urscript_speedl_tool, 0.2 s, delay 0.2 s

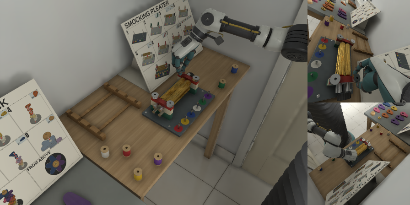R 136 691 871, 0 100 0, -92 0 -39, 4, tips 3 32 124, 28 58 126, 7 45 69, -10 42 62, -22 40 55. Base. Camera 789, 2 71 70, 100 -3 0

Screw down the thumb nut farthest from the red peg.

speedl(in_tool([0.000, 0.000, 0.000, 0.00, 0.00, 0.00]), a=5)
rq_move(255)
set_thumb([0.012, 0.007, -0.009])
set_index([-0.009, 0.005, -0.004])
set_middle([0.000, 0.000, 0.000])
set_ring([0.000, 0.000, 0.000])
set_little([0.000, 0.000, 0.000])
set_base([0.000, 0.000, 0.00])
